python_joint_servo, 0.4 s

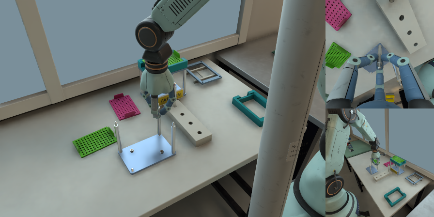R joints -42 20 112 -8 42 -167, 324 299 104, 0 0 -100, -82 -57 0, 6, tips 0 -12 146, 9 6 146, -8 5 145. Torso joints 272. Base. Camera -291 432 634, 75 -18 -64, -25 -97 -2
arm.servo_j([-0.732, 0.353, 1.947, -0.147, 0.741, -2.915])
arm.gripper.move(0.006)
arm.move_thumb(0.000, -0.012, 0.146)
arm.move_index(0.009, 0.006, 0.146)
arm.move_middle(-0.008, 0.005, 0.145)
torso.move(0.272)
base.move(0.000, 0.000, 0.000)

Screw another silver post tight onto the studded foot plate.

arm.servo_j([-0.731, 0.354, 1.951, -0.146, 0.734, -2.404])
arm.gripper.move(0.000)
arm.move_thumb(0.000, -0.002, 0.140)
arm.move_index(-0.003, -0.002, 0.138)
arm.move_middle(0.004, -0.002, 0.138)
